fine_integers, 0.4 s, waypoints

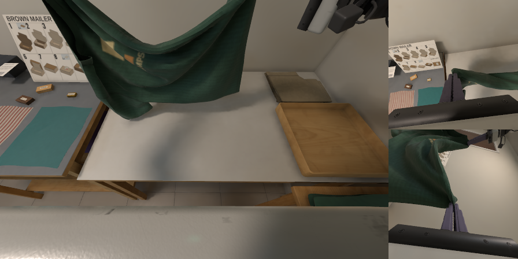R 589 -150 1289, 75 66 -3, -4 9 100, 4. L 607 361 1309, 52 0 -86, 0 -100 0, 2. Base. Head 0 56. Camera 141 0 1356, 56 0 -83, 0 -100 0
58876,-15017,128894,7011,17522,16350,392,60683,36078,130853,-30246,-3,-8454,240,0,0,0,16,9786

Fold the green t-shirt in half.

58101,-14375,127553,9863,17973,17942,0,60678,36067,130887,-30240,-25,-8465,0,-1,-1,0,32,9768
